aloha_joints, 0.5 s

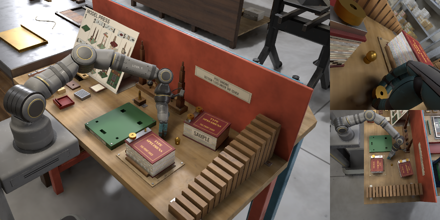R joints -15 73 -59 67 22 78 106, 478 -228 898, -2 -1 -100, -75 -67 2, 19, tips 12 24 104, 18 56 105, 3 56 105. Torso joints 592. Base. Camera -235 -948 1765, 56 57 -60, 72 -69 3
[-0.253, 1.273, -1.032, 1.176, 0.381, 1.358, 1.858, 0.24, 0.012, 0.024, 0.104, 0.018, 0.056, 0.105, 0.003, 0.056, 0.105, 0.592, 0.000, 0.000, 0.000]

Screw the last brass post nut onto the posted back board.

[-0.410, 1.075, -1.137, 1.413, 0.286, 1.228, 1.613, 0.06, 0.014, 0.036, 0.101, 0.018, 0.047, 0.102, 0.003, 0.053, 0.104, 0.594, 0.000, 0.000, 0.000]
